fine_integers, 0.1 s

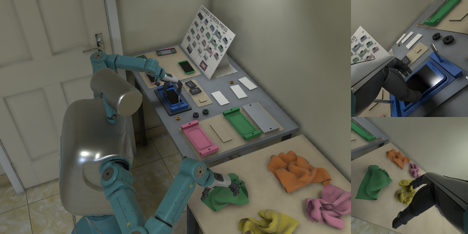R 474 -370 194, 0 0 -100, 100 0 0, 96, tips 15 -12 123, 21 106 124, 4 106 125. L 475 420 53, 0 0 -100, -98 -17 0, 59, tips 15 -10 124, 21 -83 125, 4 -84 125. Base. Camera 163 -1114 1318, 15 72 -68, 97 -23 -2
47404,-37040,19362,22205,22223,-1,9600,1504,-1202,12308,2122,10562,12425,405,10632,12533,47477,42037,5259,24057,-20205,4,5859,1485,-1001,12434,2125,-8334,12533,400,-8386,12506,0,0,0

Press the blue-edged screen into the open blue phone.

47402,-37041,19362,22205,22223,0,9600,1500,-1198,12309,2123,10560,12426,403,10630,12534,47478,42037,5059,24060,-20209,8,5091,1485,-1601,12434,2125,-7834,12533,400,-7886,12506,-3,1,0
